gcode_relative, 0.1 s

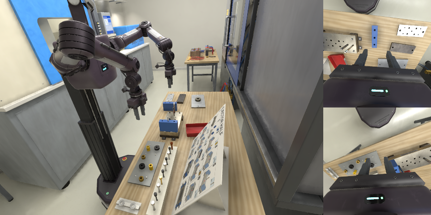R 348 -148 180, 0 0 -100, 34 94 0, 40. L 471 230 213, -1 0 -100, 5 100 0, 56. Base. Camera 644 -829 624, -21 85 -49, 98 18 -10

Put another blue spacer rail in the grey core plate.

T2 G91 G1 X0.4 Y-3.2 Z-21.5 A-0.2 B0.0 C0.6 S49.4
